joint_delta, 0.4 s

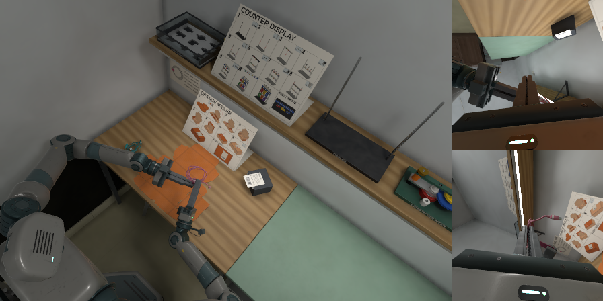R joints 47 35 -85 116 -75 -64 19, 636 -48 1143, 81 33 49, 46 18 -87, 5. L joints 58 44 -75 111 82 -13 -17, 634 -9 1077, 38 -90 -20, 92 38 2, 1. Torso joints 790. Base. Camera 148 -442 2308, 49 29 -82, 63 -77 11

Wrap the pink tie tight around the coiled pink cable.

R500500500499498499502495 L433484523514749578499499 B500500500
